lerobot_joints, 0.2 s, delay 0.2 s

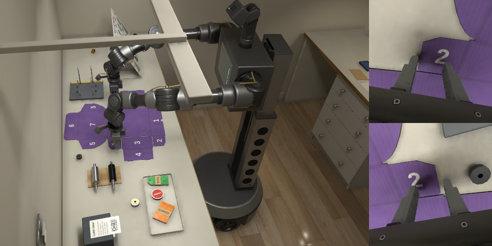R joints 91 1 -129 38 -60 35 -46, 687 -163 24, 0 10 -100, 2 -99 -10, 40. L joints 93 7 -127 46 -59 31 -41, 680 184 26, 1 -10 -99, 2 -99 10, 40. Torso joints 712. Base. Camera 611 1418 1341, -15 -71 -69, -99 14 7
{"right_j1.pos": 91.3, "right_j2.pos": 1.3, "right_j3.pos": -129.1, "right_j4.pos": 37.6, "right_j5.pos": -60.0, "right_j6.pos": 35.0, "right_j7.pos": -45.7, "right_grip.pos": 37, "left_j1.pos": 93.2, "left_j2.pos": 6.7, "left_j3.pos": -127.3, "left_j4.pos": 46.3, "left_j5.pos": -58.6, "left_j6.pos": 30.8, "left_j7.pos": -41.2, "left_grip.pos": 36, "t1.pos": 712.4, "forward.pos": 0.0, "left.pos": 0.0, "turn_left.pos": 0.0}

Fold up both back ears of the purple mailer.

{"right_j1.pos": 88.8, "right_j2.pos": -2.4, "right_j3.pos": -134.8, "right_j4.pos": 30.3, "right_j5.pos": -58.0, "right_j6.pos": 40.6, "right_j7.pos": -46.4, "right_grip.pos": 37, "left_j1.pos": 91.3, "left_j2.pos": 5.1, "left_j3.pos": -129.0, "left_j4.pos": 41.9, "left_j5.pos": -57.7, "left_j6.pos": 32.8, "left_j7.pos": -42.0, "left_grip.pos": 36, "t1.pos": 712.5, "forward.pos": 0.1, "left.pos": 0.0, "turn_left.pos": 0.0}
